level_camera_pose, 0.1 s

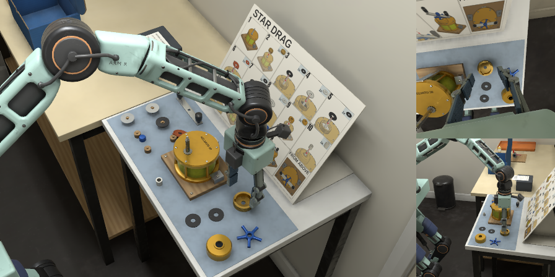R 93 1009 711, -1 100 0, 63 1 -78, 66. Base. Camera 1857, 1 76 65, 100 -1 0
R523752428499600500563501422066 B500500500

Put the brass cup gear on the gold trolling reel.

R524753428499600500564501423066
